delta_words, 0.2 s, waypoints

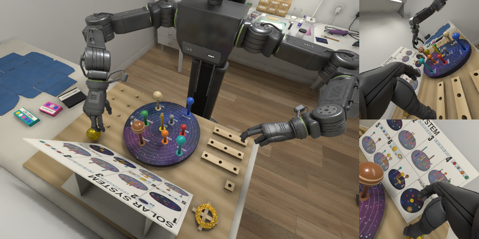R -231 491 366, 1 100 0, -13 1 -99, 64, tips 13 1 105, 20 77 105, 5 77 105, -9 34 55, -18 33 50. L 279 477 297, -33 94 0, 94 33 0, 74, tips 13 4 104, 20 -82 105, 5 -83 105, -9 -34 56, -18 -33 49. Base. Camera 1488, 5 79 61, 100 -6 0

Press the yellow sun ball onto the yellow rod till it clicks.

R left 53 down 32 away 9 cw 7 open 1t500499500i500500500m500500500l500500500 L right 0 tipaway 0 open 1t500500500i500500500m500499500r500500499l500500500 B500500500
